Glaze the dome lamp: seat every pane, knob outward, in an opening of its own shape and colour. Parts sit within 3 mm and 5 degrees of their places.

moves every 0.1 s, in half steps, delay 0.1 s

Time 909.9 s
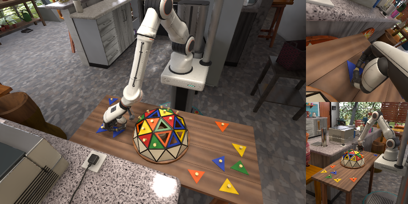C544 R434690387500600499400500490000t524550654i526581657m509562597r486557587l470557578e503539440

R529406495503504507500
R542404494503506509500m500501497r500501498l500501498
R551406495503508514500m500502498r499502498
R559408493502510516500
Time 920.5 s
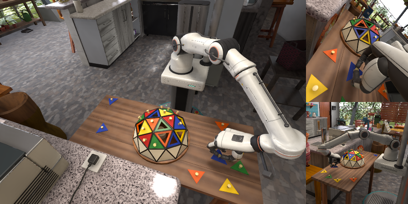C544 R568677335493599510415489552001t524550655i526580657m509563592r485559582l469559574e570579406

R483482501512466500500
R481484500512464500500
R480484501510464499500
R482484502510466499500
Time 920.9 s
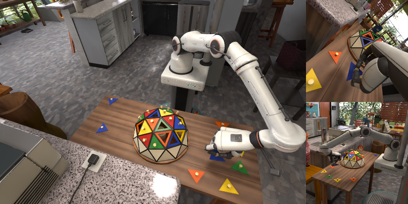C544 R564674335490598517405486526001t524550655i526580657m509563592r485559582l469559574e571573409

R482484502510468499500
R482486502511468498500
R480486501512466496500
R480486501512466496500
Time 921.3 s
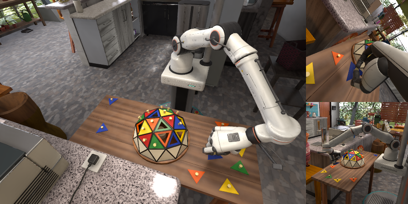C544 R560671336487596523401487499001t524550655i526580657m509563592r485559582l469559574e569565412

R480486501512466496500
R480486501512468496500
R478486500512468496500
R478486500513466494500
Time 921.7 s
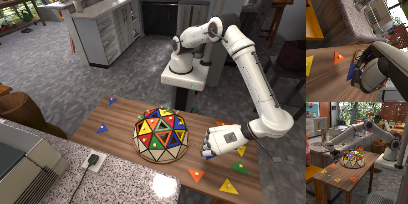C544 R555669336484594529404492473001t524550655i526580657m509563592r485559582l469559574e567558415

R479486503513466494500
R479488503514468493500
R477488502514468493500
R477488502514468493500
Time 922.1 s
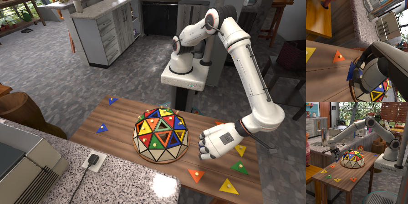C544 R551666336481591535414501449001t524550655i526580657m509563592r485559582l469559574e563552419

R479488503514468490500
R479490503514470490500
R477488502515470491500
R477488502517470489500
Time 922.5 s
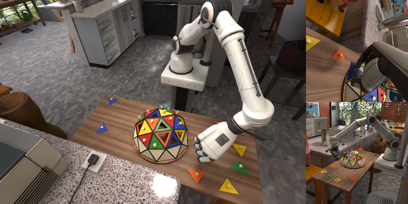C544 R546664337477588541429514431001t524550655i526580657m509563592r485559582l469559574e559546422

R477490502515470488500
R476492504515470488500
R476490504516470487500
R476490504518472488500
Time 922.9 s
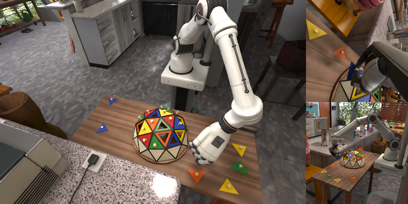C544 R541663337474584547449530419001t524550655i526580657m509563592r485559582l469559574e554543423

R477490502516472487500
R476492504517472485500
R476492504517472485500
R475494505519472486500
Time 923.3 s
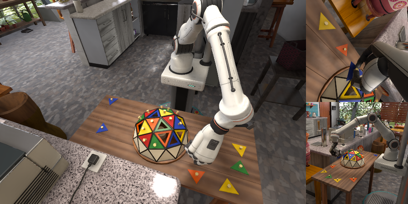C544 R536661338472580552471545416001t524550655i526580657m509563592r485559582l469559574e549542423

R475494505519474486500
R475494505520474484500
R475496505520474484500
R477498506518474483500
